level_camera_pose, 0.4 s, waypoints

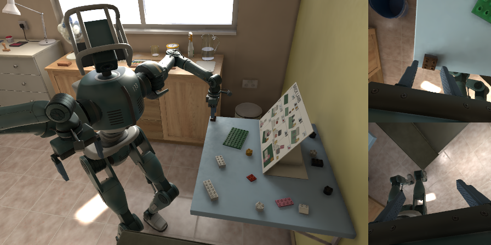R -334 539 550, 0 100 0, -66 0 -75, 110. L 137 813 1225, -1 100 0, -28 0 -96, 48. Base. Camera 862, -3 58 81, 100 4 0
R417635388500600500434500425110 L534703556499600500472500404048 B500500500

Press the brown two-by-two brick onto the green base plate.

L534710556
